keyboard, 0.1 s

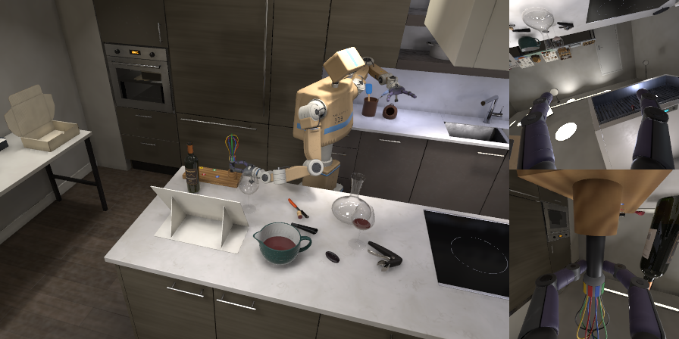R -103 1065 1742, -82 0 57, -57 0 -82, 19, tips 0 -17 145, 0 19 146. L 878 756 2007, -8 7 -99, 98 -20 -10, 126, tips 0 75 146, 0 -74 147. Base. Camera 1190, 1 53 85, 100 -2 0

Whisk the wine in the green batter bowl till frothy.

R> r6 x15
